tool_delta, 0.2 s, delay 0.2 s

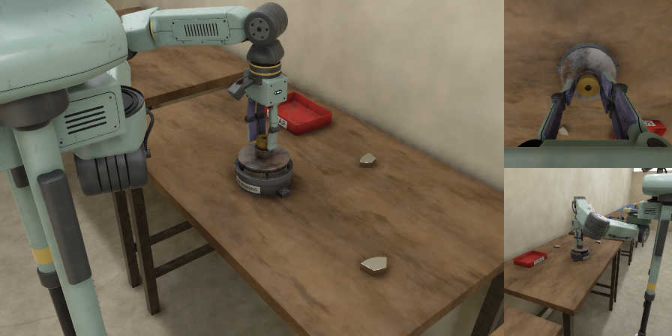R 28 529 925, 0 100 0, -59 0 81, 43. Base. Camera 1404, 0 55 83, 100 0 0

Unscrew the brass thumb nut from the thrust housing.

R500500500500500576460 B500500500
